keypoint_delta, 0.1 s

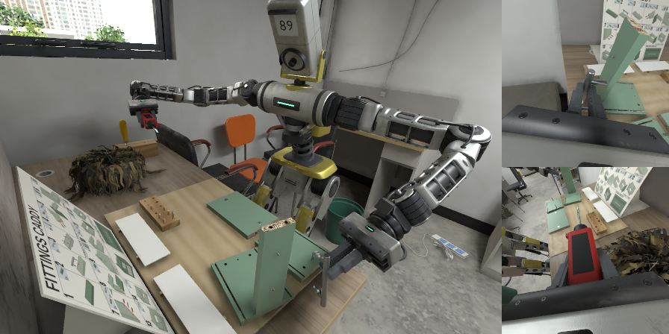R -402 304 1002, 45 52 -73, -85 0 -52, 42. L 173 370 345, -81 45 -38, -40 6 92, 11. Base. Camera 533, 3 43 90, 100 -6 0

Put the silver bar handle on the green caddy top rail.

R500499501492500494509500504 L482503488501488486494491506 B500500500
